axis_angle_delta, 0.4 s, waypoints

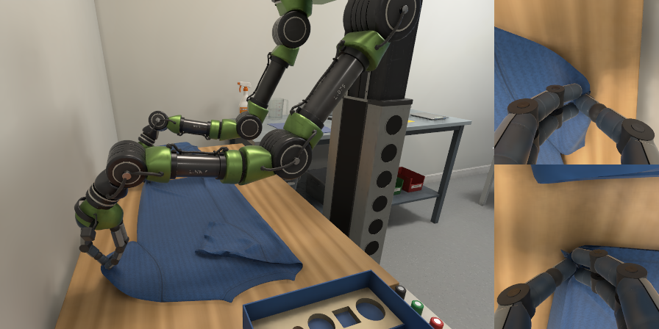R 644 -307 834, 2 0 -100, -97 -25 -2, 0, tips 0 -9 145, 12 4 146, -12 4 147. L 723 221 868, 1 0 -100, 98 -22 1, 0, tips 0 8 145, 12 -3 146, -12 -4 147. Base. Camera 593 803 1284, -30 -89 -35, -95 32 0

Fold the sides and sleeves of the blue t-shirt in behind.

right position: -0.2 0.0 0.4; rotation: 0.02 -1.00 0.00 0.7; gripper: 0.0; thumb: 0.0 2.3 -1.3; index: 0.0 -1.6 -0.9; middle: 0.0 -1.8 -0.9
left position: -0.7 0.0 1.4; rotation: -0.30 -0.89 -0.33 0.8; thumb: 0.0 -2.3 -1.2; index: 0.0 1.7 -0.9; middle: 0.0 1.9 -1.0
base: 0.0 0.0 0.0
